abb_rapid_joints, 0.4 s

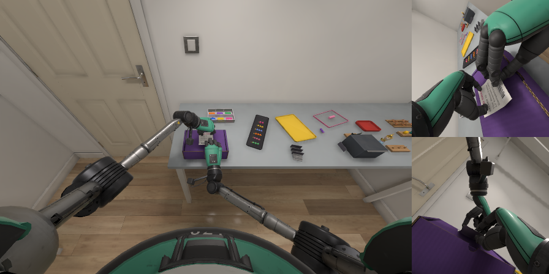R joints 14 13 -57 72 76 55 -51, 510 -8 101, 90 9 -42, 42 0 91, 0, tips 13 38 124, 21 52 126, 5 51 125, -12 49 122, -28 51 109. L joints 44 10 -46 59 -122 50 113, 586 -4 89, 38 4 -92, -12 99 -1, 21, tips 13 -22 124, 15 -72 125, 7 -43 72, -10 -41 64, -22 -40 58. Torso joints 385. Base. Head 0 48. Camera 82 -1 641, 66 0 -75, 0 -100 0
T_ROB_R: MoveAbsJ [13.8,12.6,-57.4,71.6,76.4,55.3,-51.4], vmax, fine, tool0;
T_ROB_R: g_MoveTo 0.0;
T_ROB_R: Set_thumb [13.2,37.8,123.8];
T_ROB_R: Set_index [21.3,52.0,125.7];
T_ROB_R: Set_middle [4.6,51.3,124.8];
T_ROB_R: Set_ring [-12.4,48.7,121.8];
T_ROB_R: Set_little [-27.7,51.2,109.4];
T_ROB_L: MoveAbsJ [43.9,9.9,-46.2,59.2,-122.3,49.7,112.5], vmax, fine, tool0;
T_ROB_L: g_MoveTo 20.7;
T_ROB_L: Set_thumb [12.7,-22.1,123.7];
T_ROB_L: Set_index [14.7,-72.3,124.6];
T_ROB_L: Set_middle [6.5,-43.3,71.9];
T_ROB_L: Set_ring [-9.7,-40.8,63.8];
T_ROB_L: Set_little [-21.7,-39.6,57.7];
Set_torso [385.1];
Set_base [0.0,0.0,0.0];
Set_head [0.0,48.0];

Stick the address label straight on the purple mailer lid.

T_ROB_R: MoveAbsJ [14.5,11.5,-57.3,70.4,76.5,54.8,-51.6], vmax, fine, tool0;
T_ROB_R: g_MoveTo 19.4;
T_ROB_R: Set_thumb [16.2,26.6,124.8];
T_ROB_R: Set_index [21.5,61.7,125.7];
T_ROB_R: Set_middle [4.6,61.3,124.7];
T_ROB_R: Set_ring [-12.4,61.3,121.7];
T_ROB_R: Set_little [-27.6,61.9,109.4];
T_ROB_L: MoveAbsJ [44.1,9.1,-46.3,56.1,-121.7,49.2,110.8], vmax, fine, tool0;
T_ROB_L: g_MoveTo 24.4;
T_ROB_L: Set_thumb [15.6,-19.8,124.4];
T_ROB_L: Set_index [15.5,-74.2,125.3];
T_ROB_L: Set_middle [6.5,-43.3,72.9];
T_ROB_L: Set_ring [-9.7,-40.8,64.8];
T_ROB_L: Set_little [-21.5,-39.6,57.9];
